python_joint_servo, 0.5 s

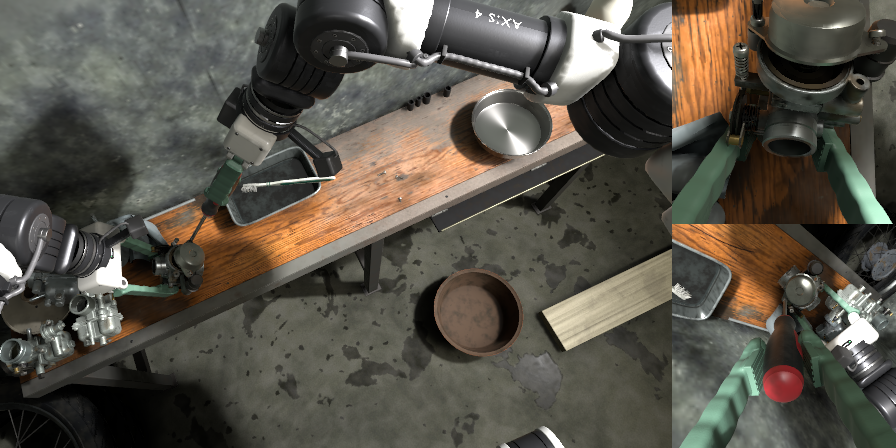R joints 148 -3 -84 57 -68 16 112, 759 148 237, 10 55 -83, -71 62 32, 26. L joints 144 33 -116 62 -65 34 -159, 762 322 27, -8 -34 -94, -98 22 0, 42. Torso joints 51. Camera 421 102 805, 35 -11 -93, -42 -91 -5
right.servo_j([2.583, -0.048, -1.465, 0.994, -1.182, 0.281, 1.953])
right.gripper.move(0.026)
left.servo_j([2.514, 0.582, -2.031, 1.088, -1.137, 0.602, -2.784])
left.gripper.move(0.042)
torso.move(0.051)

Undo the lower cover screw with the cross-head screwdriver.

right.servo_j([2.662, -0.035, -1.697, 1.070, -0.964, 0.419, 1.047])
right.gripper.move(0.000)
left.servo_j([2.487, 0.563, -2.041, 1.050, -1.121, 0.617, -2.799])
left.gripper.move(0.033)
torso.move(0.060)
